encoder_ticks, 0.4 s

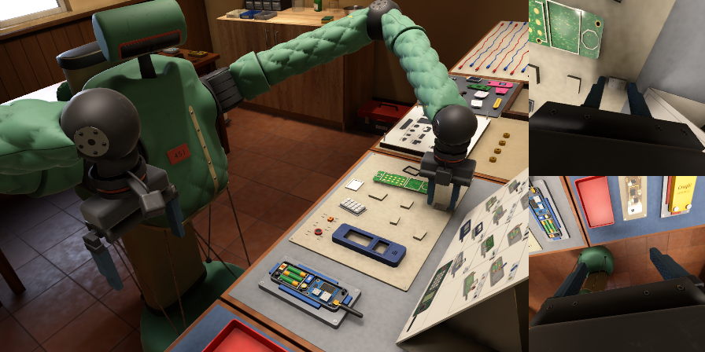R joints -1 117 21 122 -57 91 -142, 529 -438 260, 0 0 -100, 0 -100 0, 110. L joints 114 40 -118 100 -74 75 -34, 798 193 21, 0 0 -100, 100 4 0, 40. Torso joints 492. Camera 954 -671 659, -53 65 -54, 81 57 -11
2039,3375,2291,3441,1399,3084,433,110,3348,2503,704,3190,1209,2905,1661,40,492

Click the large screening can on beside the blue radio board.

2039,3375,2291,3442,1399,3084,433,110,3344,2502,704,3190,1206,2902,1662,40,492
